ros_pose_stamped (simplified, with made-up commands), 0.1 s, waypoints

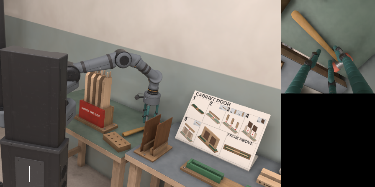R 433 -453 773, 0 1 -100, 68 73 1, 54. Base. Camera -1057 -493 1503, 94 7 -34, 12 -99 12
pose: {position: {x: 0.4333, y: -0.4527, z: 0.7732}, orientation: {x: -0.366, y: -0.931, z: -0.004, w: 0.002}}
gripper: {position: 0.0542}
base: {forward: 0.0000, left: 0.0000, turn_left: 0.000}

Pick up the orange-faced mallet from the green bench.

pose: {position: {x: 0.4344, y: -0.4536, z: 0.7692}, orientation: {x: -0.366, y: -0.931, z: -0.003, w: -0.003}}
base: {forward: 0.0002, left: 0.0000, turn_left: -0.001}
